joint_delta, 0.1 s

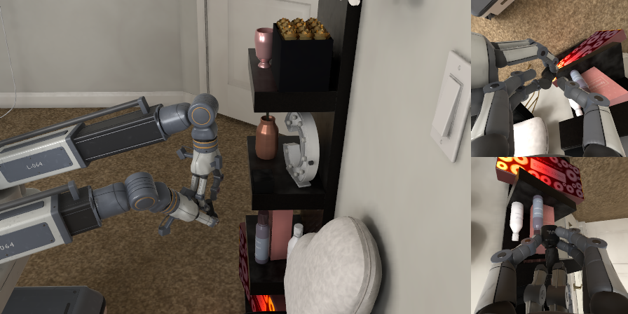R joints -16 100 46 21 -55 -119, 633 76 207, 58 48 -66, -64 77 0, 19, tips 0 -19 145, 12 17 146, -12 18 145. L joints -7 110 197 2 -108 -114, 633 87 254, 2 -4 -100, 54 84 -2, 31, tips 0 21 145, 12 -29 147, -12 -27 146. Torso joints 186. Camera 677 -922 967, 2 86 -50, 100 -2 0

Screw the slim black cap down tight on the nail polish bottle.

R500500500500500500485t500523489i500484493m500481492 L500500500500499499494t500501501i500508500m500506501
